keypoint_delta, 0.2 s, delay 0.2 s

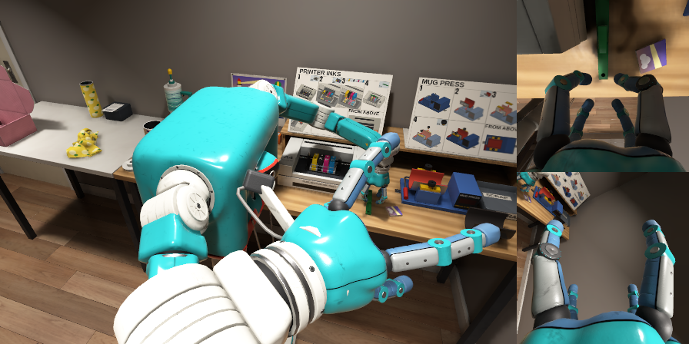R 128 209 215, 80 10 59, 57 -41 -71, 126, tips 0 -73 123, 72 0 123, 0 72 123, -72 0 123. L 420 764 899, 0 100 1, 90 0 44, 46, tips 0 30 123, 29 0 123, 0 -29 123, -29 0 123. Base. Camera 1665, -1 58 81, 100 1 0

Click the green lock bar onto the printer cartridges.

R500500500500500500500500501t500500500i500500500 L500504500505499502496499499t500500499i500500500m500500500r500500500 B500500500
